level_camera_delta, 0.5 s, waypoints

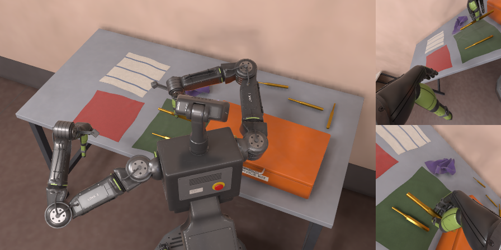R -75 1416 1355, -10 96 -25, 35 27 90, 10, tips 16 33 124, 22 59 126, 4 58 126, -13 56 121, -28 55 109. L -435 1331 1116, 0 100 0, -12 0 -99, 96, tips 15 12 123, 21 -106 124, 4 -106 125, -13 -107 122, -28 -104 102. Base. Camera 1562, -2 74 67, 100 2 0

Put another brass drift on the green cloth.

R472574486493500503490t500521492i498486494m501495497r500498500l500501500 L501499500500499500500 B500500500
